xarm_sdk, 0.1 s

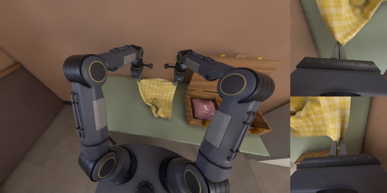R 589 -126 154, 12 0 -99, 99 -1 12, 8. L 581 141 163, 13 0 -99, -98 17 -13, 2. Base. Camera 48 12 651, 61 9 -79, 15 -99 0
right.set_servo_cartesian([589.2, -125.8, 154.1, 172.9, 0.1, 89.5])
right.set_gripper_position(66)
left.set_servo_cartesian([580.8, 141.2, 163.4, -172.5, 1.1, -99.7])
left.set_gripper_position(18)
base.move(0.0, 0.0, 0.0)

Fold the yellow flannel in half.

right.set_servo_cartesian([568.0, -124.1, 185.0, 170.6, 0.3, 89.6])
right.set_gripper_position(48)
left.set_servo_cartesian([564.4, 145.7, 190.8, -170.4, 1.0, -97.3])
left.set_gripper_position(38)
base.move(0.0, -0.2, 0.0)
